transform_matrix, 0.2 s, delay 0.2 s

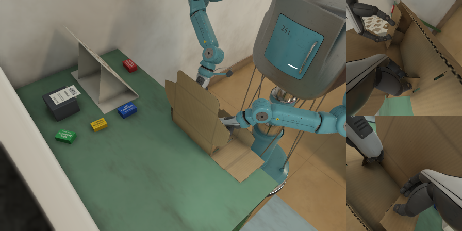R 464 -103 87, -3 0 -100, 95 30 -3, 31, tips 15 23 125, 21 69 125, 4 70 125. L 483 65 38, 42 18 -89, -41 91 -2, 0, tips 15 -39 124, 21 -50 125, 4 -51 124. Base. Camera 961 472 849, -37 -56 -74, -85 53 2
right matrix: -0.302 0.953 -0.034 0.464 0.953 0.302 0.003 -0.103 0.013 -0.031 -0.999 0.087; gripper: 0.031; thumb: 0.015 0.023 0.125; index: 0.021 0.069 0.125; middle: 0.004 0.070 0.125
left matrix: -0.808 -0.415 0.418 0.483 -0.376 0.910 0.175 0.065 -0.453 -0.016 -0.891 0.038; gripper: 0.000; thumb: 0.015 -0.039 0.124; index: 0.021 -0.050 0.125; middle: 0.004 -0.051 0.124
base: 0.000 0.000 0.000

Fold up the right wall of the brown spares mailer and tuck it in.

right matrix: -0.284 0.956 -0.078 0.456 0.959 0.284 -0.012 -0.107 0.011 -0.078 -0.997 0.084; gripper: 0.050; thumb: 0.015 0.012 0.124; index: 0.021 0.081 0.125; middle: 0.004 0.082 0.125
left matrix: -0.814 -0.412 0.409 0.482 -0.372 0.911 0.178 0.066 -0.446 -0.007 -0.895 0.031; thumb: 0.018 -0.065 0.111; index: 0.019 -0.030 0.115; middle: 0.004 -0.047 0.122
